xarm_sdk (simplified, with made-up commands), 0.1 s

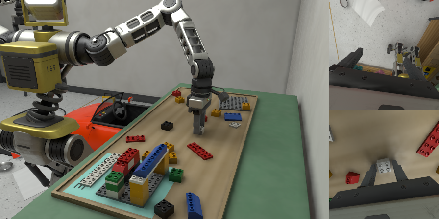R 35 -604 850, 0 0 -100, -100 7 0, 44. L 288 364 1074, 0 0 -100, 0 -100 0, 110. Base. Camera -844 -800 1272, 87 32 -37, 35 -94 0
right.set_servo_cartesian([34.5, -603.8, 849.5, -180.0, 0.2, -94.2])
right.set_gripper_position(343)
left.set_servo_cartesian([288.4, 364.2, 1073.6, 180.0, 0.0, 0.0])
left.set_gripper_position(850)
base.move(0.0, 0.0, 0.0)

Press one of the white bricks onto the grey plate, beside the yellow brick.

right.set_servo_cartesian([34.5, -603.7, 849.1, -180.0, 0.2, -94.2])
left.set_servo_cartesian([288.4, 364.2, 1073.5, 180.0, 0.0, 0.0])
base.move(0.1, 0.0, 0.0)
